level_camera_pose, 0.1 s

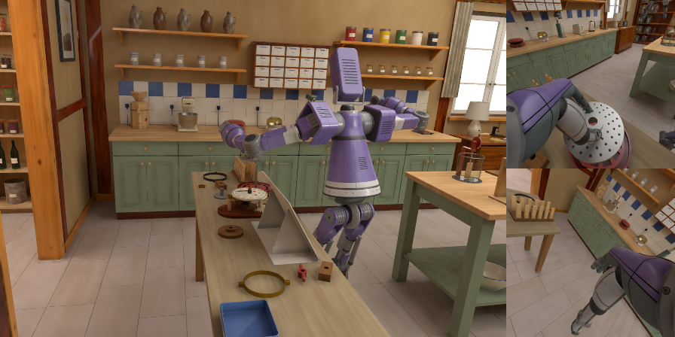R 682 408 2438, 0 100 0, -66 0 75, 96, tips 15 -12 123, 21 106 124, 4 106 125, -13 107 122. L 5 538 2157, 48 87 -16, -31 0 -95, 19, tips 15 -22 124, 15 -69 125, 7 -44 63, -10 -43 56. Base. Camera 779, 1 27 96, 100 -5 0
R671602860500600500434500575096t500500500i500500500m500500500r500500500 L501634789548587484469500405019t500500500i500500500m500500500r500500500 B500500500

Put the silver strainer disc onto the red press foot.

R671602859500600500434500575096 L501634789548587485469500405005t501484497i502516495m500500501 B508495492
